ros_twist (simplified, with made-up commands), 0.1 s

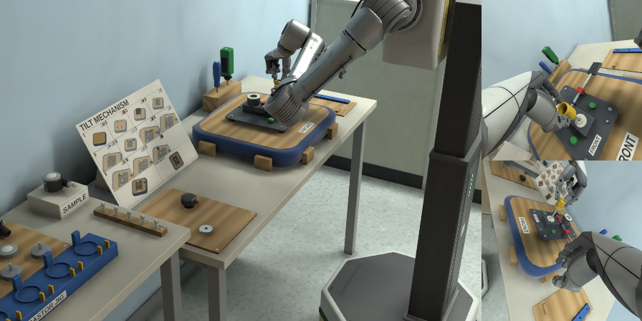R 404 -258 180, 0 1 -100, 76 65 1, 26, tips 15 29 134, 26 72 136, 7 72 135, -11 43 71. L 523 -24 217, 0 0 -100, -87 49 0, 15, tips 15 -29 134, 17 -73 135, 7 -49 68, -11 -47 60. Base. Camera -458 1999 1116, 43 -77 -48, -87 -49 0

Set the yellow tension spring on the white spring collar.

right_twist: {linear: {x: 0.000, y: 0.000, z: 0.000}, angular: {x: 0.00, y: 0.00, z: 0.00}}
right_gripper: {position: 0.026}
right_thumb: {thumb_x: 0.000, thumb_y: 0.000, thumb_z: 0.000}
right_index: {index_x: 0.000, index_y: 0.000, index_z: 0.000}
right_middle: {middle_x: 0.000, middle_y: 0.000, middle_z: 0.000}
right_ring: {ring_x: 0.000, ring_y: 0.000, ring_z: 0.000}
left_twist: {linear: {x: 0.004, y: -0.001, z: -0.099}, angular: {x: 0.00, y: 0.00, z: 0.00}}
left_gripper: {position: 0.001}
left_thumb: {thumb_x: 0.000, thumb_y: 0.000, thumb_z: 0.000}
left_index: {index_x: 0.000, index_y: 0.000, index_z: 0.000}
left_middle: {middle_x: 0.000, middle_y: 0.000, middle_z: 0.000}
left_ring: {ring_x: 0.000, ring_y: 0.000, ring_z: 0.000}
cmd_vel: {linear: {x: 0.000, y: 0.000}, angular: {z: 0.00}}
